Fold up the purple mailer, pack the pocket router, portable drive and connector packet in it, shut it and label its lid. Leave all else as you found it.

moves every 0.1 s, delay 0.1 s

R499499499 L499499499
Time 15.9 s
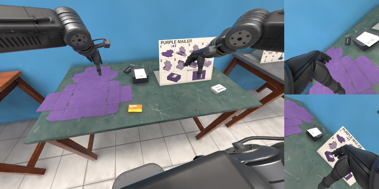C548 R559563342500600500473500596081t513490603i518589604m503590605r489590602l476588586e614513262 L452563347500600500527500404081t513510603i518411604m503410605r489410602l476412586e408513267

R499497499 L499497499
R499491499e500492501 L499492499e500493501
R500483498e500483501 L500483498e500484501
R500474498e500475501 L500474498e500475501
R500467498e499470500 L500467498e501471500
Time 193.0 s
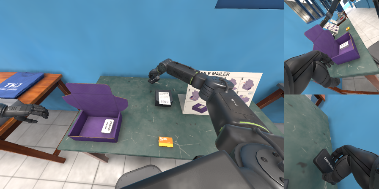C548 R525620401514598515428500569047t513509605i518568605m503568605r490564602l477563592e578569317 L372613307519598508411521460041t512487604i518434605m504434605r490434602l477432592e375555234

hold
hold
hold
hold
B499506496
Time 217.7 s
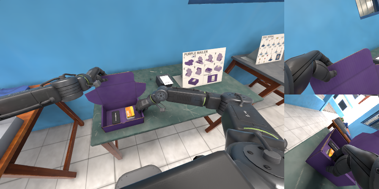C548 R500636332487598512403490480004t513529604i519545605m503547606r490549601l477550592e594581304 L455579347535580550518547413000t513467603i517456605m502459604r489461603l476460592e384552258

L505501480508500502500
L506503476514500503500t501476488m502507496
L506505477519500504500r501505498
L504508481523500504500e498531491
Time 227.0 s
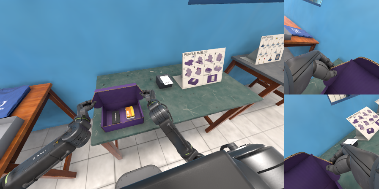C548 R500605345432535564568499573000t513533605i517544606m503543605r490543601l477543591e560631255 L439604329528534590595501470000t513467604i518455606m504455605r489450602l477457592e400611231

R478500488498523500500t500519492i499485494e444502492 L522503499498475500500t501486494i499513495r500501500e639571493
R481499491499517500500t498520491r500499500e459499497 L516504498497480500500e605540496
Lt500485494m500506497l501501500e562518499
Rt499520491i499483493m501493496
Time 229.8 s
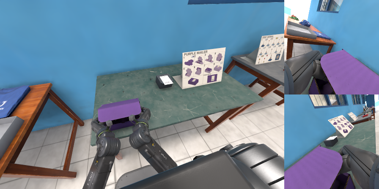C548 R498621329451544575584500554001t513532605i517547607m503545606r490540601l477543591e553631238 L447622315504544590600500496000t513466604i516454606m503456605r489456602l477460592e446631209

R501500495t500499500i501505501m500502500r500503500l500503500e505500500
R503498488t499498500i500503500m500503500r500504500l500503500 Lt498484493i499517493m500501500r500501500
R507497480t499495500i500504499m500506500r500507501l500505500e507496481
R509495472t500490500i500508498m500511499r500513501l500508500e505493467 Li498518492r500501499
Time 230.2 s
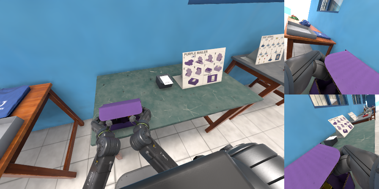C548 R499621325451544575584500555010t512529605i517554607m503550606r490546601l477548591e555631236 L447622315504544590600500496000t512466604i514455606m503456605r489457602l477460592e446631209

R512494470i500511498m500511498l500511501e507492464
R524494479t501495500i501507497m501510498r500509501l500509501e519492473
R539494493t501500500i501500497m501504498r500502501l500504500e535492486 L501500500
R546495505502494498500t500496500i501501498m501505499r500506501l500507500e552491499 Lt499486494i498515493r500499501
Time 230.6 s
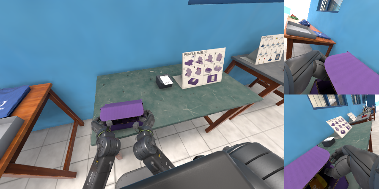C548 R507619319450544575583500555025t513523605i518560604m504561604r490556602l477557592e560628227 L447622315504544590600500495000t513467604i518456606m503455605r489458601l477460592e446631209

R543496511504488496500t500490500i500506501m500507501r500510500l500511500e565487509 Lt499484493i498516492
R536499514506482494500t500484500i500512502m499511501r500516500l500516500 Lm500503499
R529501516507479493500t500482500i500515502m499514501r500514500l500516498 Lt499482492m500502499r500501500
R523501519508478493500t500484499i500514500m500513500r500515500l500514497
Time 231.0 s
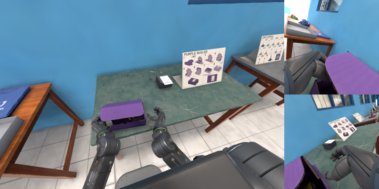C548 R517619323441543568573493568050t513509605i518571605m503571605r490570602l477573592e582623231 L447622315504544590600500495000t513467604i519456606m503456605r489457602l477460592e446631209

R517498521508478492500t500489500i500509500m500509500r500511500
R506492519507478492500l500504499e551472539 Lt498489496i498513494m501501500
R495484516507478491500t500498500e540474544
R486479511507479490500e532476546
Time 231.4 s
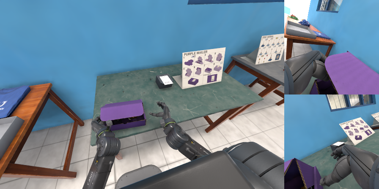C548 R520617329429544555553481583069t513498605i518580605m503580605r489581603l476581589e599614242 L447622315504544590600500495000t513467604i517456606m504455606r489458601l477460592e446631209

R481476507507479489500e527477546 Lt499487495i499515494m500502499
R479476503507479489500e522476547 Lt499485494i499515493r500501500
R477476501506478489500e518474548 Lt500483492i499516492m500503498
R475475499505478488500 Lt500483493
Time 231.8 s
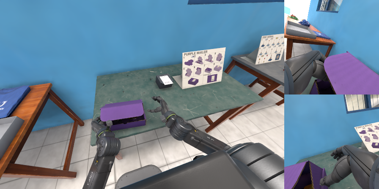C548 R512609330423550539526469591069t513499604i518580605m503580605r489581602l476581589e606607257 L447622315504544590600500495000t513467604i519456606m504456605r489459601l477460592e446631209

R473475498505479487500 Lr501501500
R472476498504479487500
R470477497504479486500
R469477495503479486500
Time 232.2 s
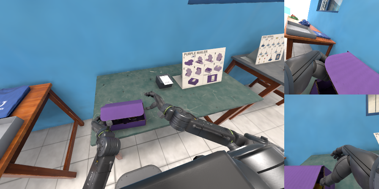C548 R503602329424560524500462593069t512498604i518580605m503580605r489581602l476581589e608599273 L447622315504544590600500495000t513467604i520456605m504456605r490460601l477460592e446631209

R468478493502479485500
R465480491501480485500
R463482491500480484500t504501500
R461485490499480484500t505501501 Lt497484493i496517492m500501500
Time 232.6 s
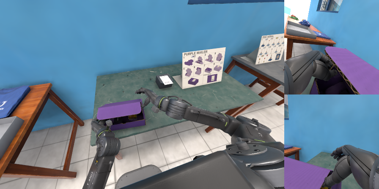C548 R494597327430571511476463590071t509497604i518580605m503580605r489581602l476581589e602594288 L447622315504544590600500496000t516466604i521454606m504457604r490460601l477460592e446631209

R460487488498480484500
R458491486497481484500t506503501 Li496518492m500503498
R458495485496481484500t506505501 Lt495486494i499519492
R458500485495481484500t506506501e451489538
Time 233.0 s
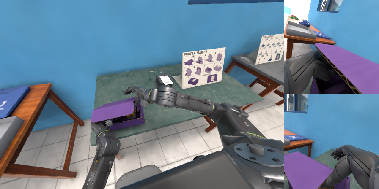C548 R481594322445583492449474582070t513497604i518580605m503580605r489581602l476581589e590591302 L447622315504544590600500496000t517465603i519452607m504459603r490460601l477460592e446631209

R459505485494481485500t505505501e452489533
R463516486494482485500t503504501
R468525488494483486500t501503501
R477524492495487490500t500503501 Lt489487494
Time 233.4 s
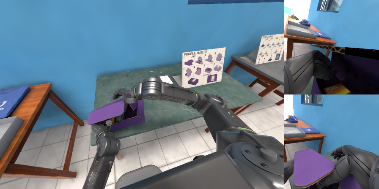C548 R470598318462590477430488570070t516497604i518580605m503580605r489581602l476581589e576588312 L446622316504544590600499496000t523464603i517450607m504460602r490460601l477460592e446631209

R486518495t499503501 Lt493483492i499519493m500501500
Rt498505501
hold
Rt498507501r500499500 Lt489488495
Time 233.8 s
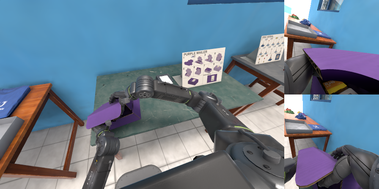C548 R469600317465590474426491567071t513496604i518580605m503580605r489582602l476581589e573588313 L446623316504544590600498496000t528459601i519449607m504461602r490460601l479460592e445631209

Rt499507501
Rt499508502r500498500
R496509501
R500509503497500502500t499508502
R505508506496500505500
R509506507495500507500t500506501
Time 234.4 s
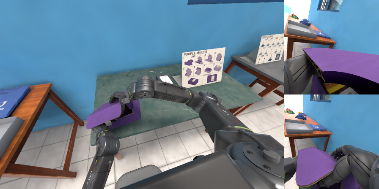C548 R470600318463589473426490567070t512498605i518580605m503581605r490582602l476581589e575588312 L446622316504544590600498496000t528458600i519449608m504461602r490460601l479460592e446631209

R512505508495500508500t501506501i500498500m500498500r500498500l500496502 Lt487494498i498518494m500499501
R513505508495499509500t501507501i500496501 Lt487500501i498515496m500497502r499499500
R513506508495499509500m500497500 Lt487503501i498513496
R513508508495499509500r500498500
